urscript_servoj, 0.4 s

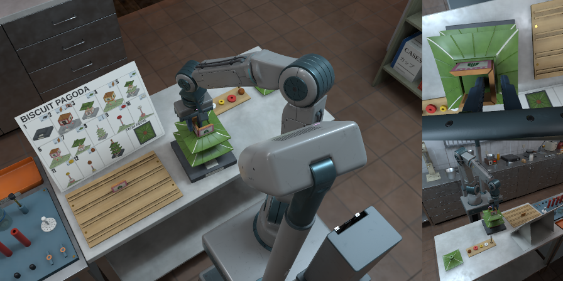R joints 48 16 67 118 -17 57 32, 449 68 185, 0 0 -100, 9 100 0, 24. Torso joints 483. Base. Camera -240 425 1195, 49 -30 -82, -53 -85 -1
servoj([0.8451, 0.2775, 1.1671, 2.0517, -0.3051, 1.0003, 0.5631])
rq_move(200)
set_torso([0.483])
set_base([0.000, 0.000, 0.0000])

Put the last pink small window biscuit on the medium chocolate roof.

servoj([0.8809, 0.2397, 1.2128, 2.0011, -0.2568, 1.0705, 0.5605])
set_base([0.000, 0.000, 0.0002])
